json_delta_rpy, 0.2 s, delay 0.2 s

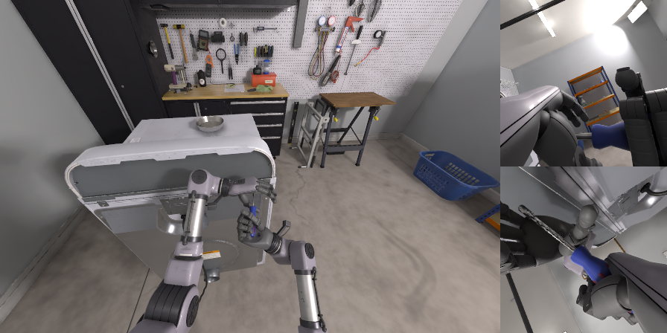R 523 12 974, -11 21 97, 38 91 -16, 0, tips 23 62 110, 22 42 65, 5 41 64, -11 36 61, -27 36 54. L 607 -53 910, -18 -69 -70, -14 72 -68, 58, tips 15 -8 125, 24 -81 126, 5 -82 126, -14 -78 122, -35 -82 110. Base. Head 0 40. Camera 245 0 1385, 77 0 -64, 0 -100 0

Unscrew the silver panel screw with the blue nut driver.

{"right": {"position": {"x": 0.6, "y": -1.1, "z": 0.5}, "rotation": {"roll": 0.3, "pitch": 0.3, "yaw": 0.0}}, "left": {"position": {"x": 0.0, "y": 0.5, "z": 1.0}, "grip": 0.60}}
